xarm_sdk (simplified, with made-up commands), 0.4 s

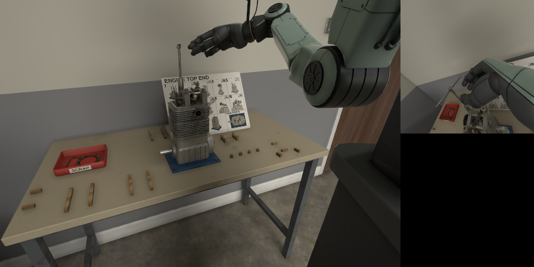R 521 292 1166, -32 85 -43, 93 36 1, 21, tips 19 36 149, 31 76 150, 8 76 150, -13 48 80. Base. Camera -214 221 1218, 89 7 -45, 8 -100 -1
arm.set_servo_cartesian([521.1, 291.7, 1165.8, 178.0, -64.5, 112.8])
arm.set_gripper_position(153)
arm.move_thumb(19.0, 36.0, 148.8)
arm.move_index(30.8, 75.7, 150.3)
arm.move_middle(8.1, 76.0, 150.1)
arm.move_ring(-13.3, 48.4, 79.9)
base.move(0.0, 0.0, 0.0)

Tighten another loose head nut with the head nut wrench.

arm.set_servo_cartesian([517.8, 299.6, 1132.4, 180.1, -87.3, 111.7])
arm.set_gripper_position(156)
arm.move_thumb(19.2, 36.5, 148.8)
arm.move_index(30.6, 76.0, 150.3)
arm.move_middle(8.0, 76.0, 150.0)
arm.move_ring(-13.3, 48.6, 80.2)
base.move(0.0, -0.1, 0.0)
